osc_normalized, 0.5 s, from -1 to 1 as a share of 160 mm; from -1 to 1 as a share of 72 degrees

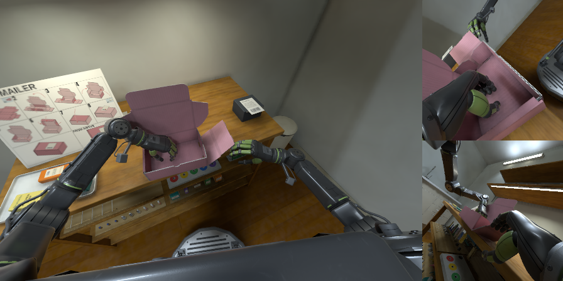R 405 -155 834, 21 81 -55, 13 53 84, 61, tips 15 9 124, 21 84 125, 4 85 125, -12 85 122, -28 87 110. L 449 142 817, 1 -1 -100, -5 100 -1, 25, tips 15 -29 123, 21 -69 125, 4 -69 125, -12 -72 121, -27 -74 109. Base. Head -7 52. Camera 95 -11 1361, 62 -7 -78, -12 -99 0

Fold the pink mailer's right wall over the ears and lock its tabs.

[0.111, 0.011, -0.001, 0.001, 0.000, 0.057, -0.26, 0.000, 0.000, 0.000, 0.000, 0.000, 0.000, 0.000, 0.000, 0.000, 0.000, 0.000, 0.000, 0.000, 0.000, 0.000, 0.003, 0.005, -0.012, 0.000, 0.000, 0.000, 0.19, 0.000, 0.037, 0.001, -0.003, -0.018, 0.004, 0.000, -0.008, 0.000, 0.000, 0.000, 0.000, 0.000, 0.000, 0.000, 0.000, 0.000, 0.000, 0.000, 0.000]
